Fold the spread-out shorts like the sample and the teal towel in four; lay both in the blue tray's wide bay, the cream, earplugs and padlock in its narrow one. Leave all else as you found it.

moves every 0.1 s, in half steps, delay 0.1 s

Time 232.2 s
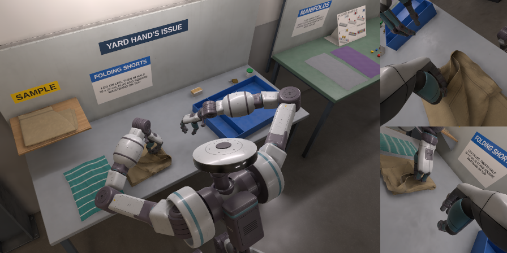C547 R510845563500600500409500541030t521533653i530583655m506584654e643759543 L449864534470594485417466456000t522446648i530430652m507430651e406833434

L496500496t502490497i499511497m500503500
Lt502489496i500512496
Lt502489496i500513496m500503500
Lt502490496
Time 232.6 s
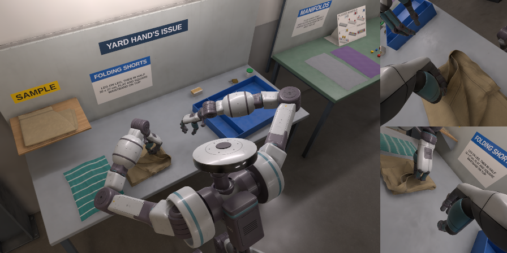C547 R510845563500600500409500541030t521533653i530583655m506584654e643759543 L448864533470594485417466456000t522444648i529432652m507432651e406833433

L500500500i500511496m500503499
Lt503489496i500512496m500503499
Lt503488496
hold
Lt503487495i498512495m500503499
Li498513495m500504499
L500498497501496499500
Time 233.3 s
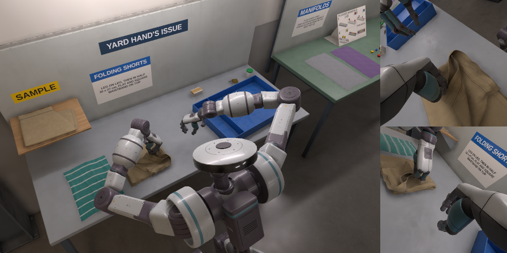C547 R510845563500600500409500541030t521533653i530583655m506584654e643759543 L448864533470594485417466456000t521444649i530433653m506434652e406833433

L500492494504492496500t503487495
L502488490507486496500i500514494
L503486489509484495500t503486494
L502486487509480495500m500504498
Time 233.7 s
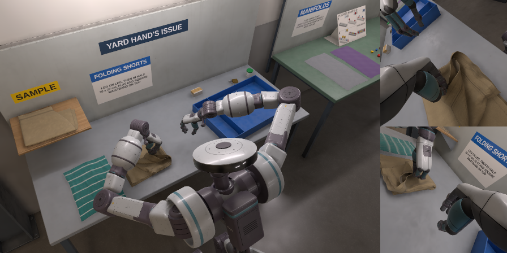C547 R510845563500600500409500541030t521533653i530583655m506584654e643759543 L448863532473595486419470449000t521444650i530433654m506435652e405834430

L501486486512480495500
L502486485512478495500
L504486483513478493500
L504486483513476493500
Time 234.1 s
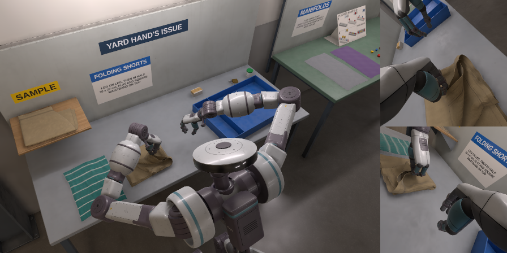C547 R510845563500600499409500541030t521533653i530583655m506584654e643759543 L449860530478597490427477436000t521444649i530433654m506435652e403836424

L502486482513474493500
L502488479513472493500
L505490479514472492500
L502490479514472492500
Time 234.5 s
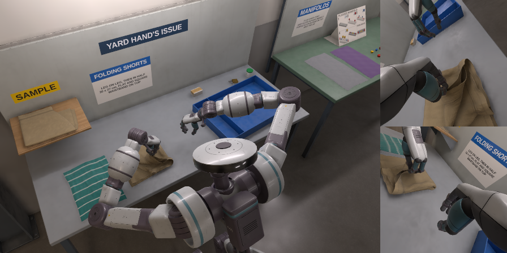C547 R510845563500600499409500541030t521533653i530583655m506584654e643759543 L450857526484599496439486422000t521444649i530433654m506435652e401839415

L502490479514472492500
L502492476516470494500
L505496476517470492500
L502496476517470492500t501509504i500498501m500497503
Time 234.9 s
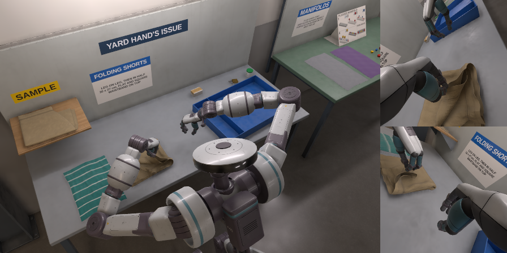C547 R510845563500600499409500541030t521533653i530583655m506584654e643759543 L451855522489599504456498410000t521444649i530433654m506435652e400842404

L502498485510480493500t501506504i500502501m500500503
Lm500501502
Lt501501501i499501500m500501500
L501500501500500500500t502488496i499508497m500504498
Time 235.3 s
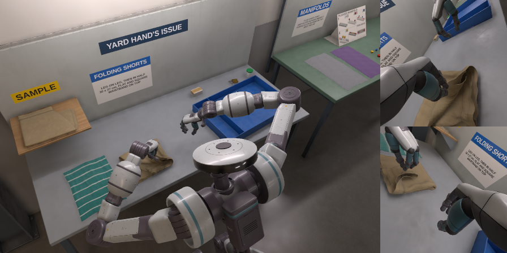C547 R510845563500600500409500541030t521533653i530583655m506584654e643759543 L451855520492599509467506406000t521450653i530434655m506435655e401845397

L500500500t503478491i499514494m500507496
Lt503476490i499516493m501508496
Lt502485495i499511496m500504499
Lt502491496i500508497m500502499
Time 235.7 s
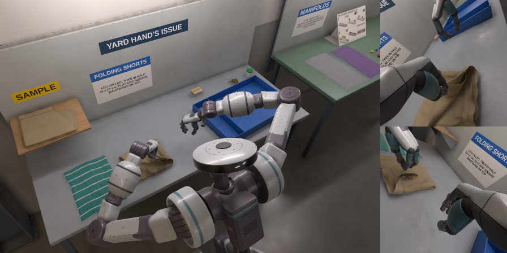C547 R510845563500600500409500541030t521533653i530583655m506584654e643759543 L451855520492599509467506406000t521446652i529434654m506438653e401845397

L503492503493500501500t501496498i501504498m500499500
L504484504487500501500t501501499i501501499m500497500
L504480507483500502500t500509501i500493501m500491502
L504484507483500502500t500507501i500495501m500494501
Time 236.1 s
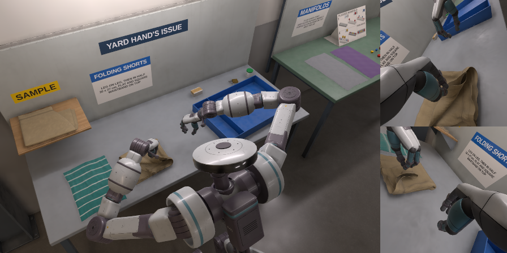C547 R510845563500600500409500541030t521533653i530583655m506584654e643759543 L452853520491600504467500406000t521448652i531434654m506436653e401844400

L505484509483500502500t500509501i500493501m500493501
L504484507484500504500t500504500i500497500m500497500
L505486506484500504500t500505500i500495500m500495500
L505490506483500502500t500502500i500498500m500498500
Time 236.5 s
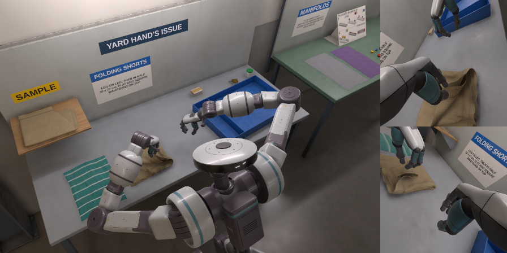C547 R510845563500600500409500541030t521533653i530583655m506584654e643759543 L453850521489599492467489406009t521457653i530427655m506428654e401840410

L504492507483500502500t500505501i500496500m500495500
L504492507483500502500t501502500i500499499m500497500
L504494507484498504500t501504500i499496499m500494500
L505496509483498502500t501501500i499499500m500498500
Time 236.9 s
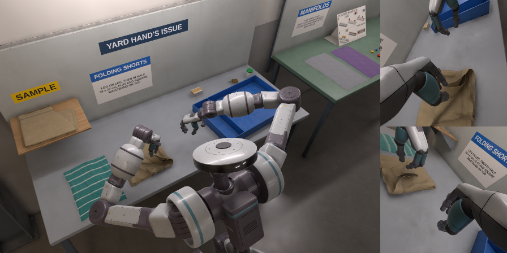C547 R510845563500600500409500541030t521533653i530583655m506584654e643759543 L453848522488597481467478408016t521461653i530424654m506424654e402837418

L505496509483500502500t500504500i500496500m500496500
L502496509483500502500m500498500
L504498507484500504500t500506500i500495500m500495500e504478534
L504500507484500504500t500502500i500498500m500498500e499470531
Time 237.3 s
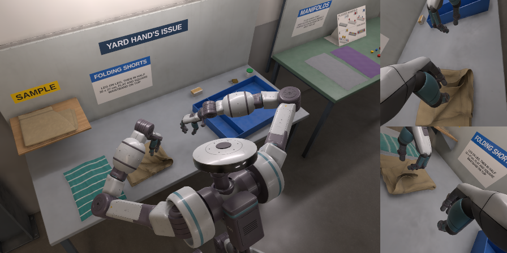C547 R510845563500600500409500541030t521533653i530583655m506584654e643759543 L454848523487594469468467411024t521464653i530420654m506420654e403834426

L504500507484500504500t500504500i500496500m500496500e496466531
L504500507484500501500t500501500i500498500m500498500e496468528
L502502509490500501500t500505500i500495500m500495500e495472518
L502502509t500502500i500498500m500498500e494476508
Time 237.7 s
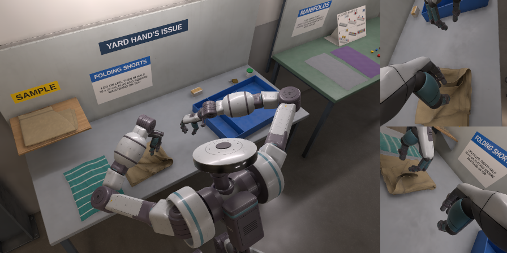C547 R510845563500600500409500541030t521533653i530583655m506584654e643759543 L455847524485590459469457415031t521468653i530416654m506416654e403828432

L501508507t500505500i500496500m500496500e497488503
L501510507t500502500i500498500m500498500
L502514509t500505500i500495500m500495500
L504516510t500502500i500498500m500498500
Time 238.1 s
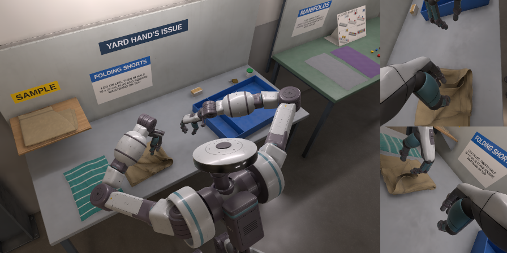C547 R510845563500600500409500541030t521533653i530583655m506584654e643759543 L455849525485590459469456416039t521472653i530412654m506412654e402825434

L502518509t501505500i500496500m500496500
L501520507t501502500i500499500m500499500
L500518506t500505500i500495500m500496500
L501518504t500502500i500498500m500498500
